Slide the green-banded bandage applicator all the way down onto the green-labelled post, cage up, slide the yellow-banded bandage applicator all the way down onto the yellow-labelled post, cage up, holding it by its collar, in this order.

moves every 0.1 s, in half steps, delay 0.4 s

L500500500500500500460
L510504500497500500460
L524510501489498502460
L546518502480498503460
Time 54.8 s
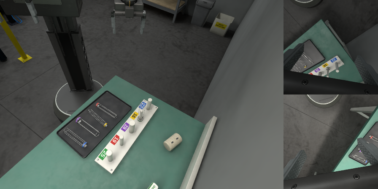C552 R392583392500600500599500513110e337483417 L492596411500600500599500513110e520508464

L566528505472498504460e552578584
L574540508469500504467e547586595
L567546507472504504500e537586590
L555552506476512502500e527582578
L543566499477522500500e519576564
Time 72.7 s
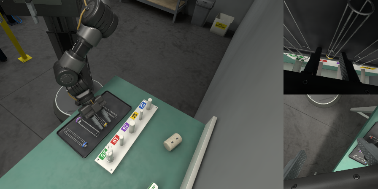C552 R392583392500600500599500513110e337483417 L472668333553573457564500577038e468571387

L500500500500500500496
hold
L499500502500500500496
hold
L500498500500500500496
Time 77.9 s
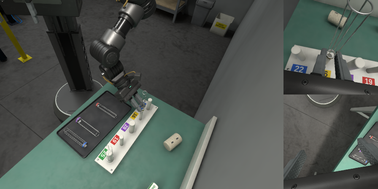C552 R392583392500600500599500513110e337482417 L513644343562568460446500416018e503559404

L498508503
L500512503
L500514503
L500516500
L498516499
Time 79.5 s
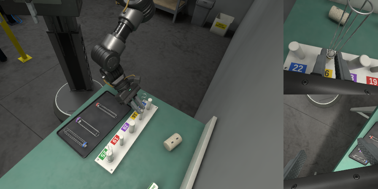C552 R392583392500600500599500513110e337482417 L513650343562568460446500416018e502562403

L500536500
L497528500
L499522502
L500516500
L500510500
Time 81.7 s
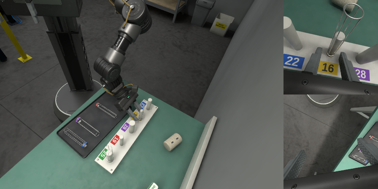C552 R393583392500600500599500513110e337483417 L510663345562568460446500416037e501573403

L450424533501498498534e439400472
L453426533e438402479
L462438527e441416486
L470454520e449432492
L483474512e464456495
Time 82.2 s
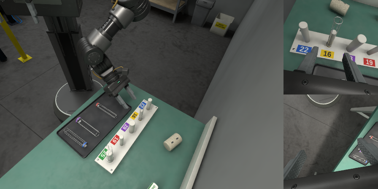C552 R392583392500600500599500513110e337482417 L499645352561568459445499416060e495556399

L492488507
hold
hold
hold
L500500500
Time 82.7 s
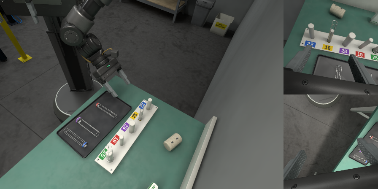C552 R392583392500600500599500513110e337483417 L490631358562568460446499416080e482537395

hold
hold
hold
hold
hold
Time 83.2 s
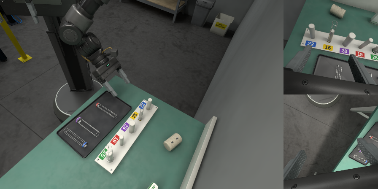C552 R392583392500600500599500513110e337483417 L490631358562568460446500416080e481537395

hold
hold
hold
hold
hold
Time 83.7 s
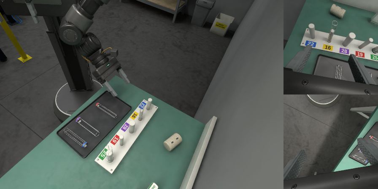C552 R392583392500600500599500513110e337483417 L490631358562568460446500416080e481537395

done
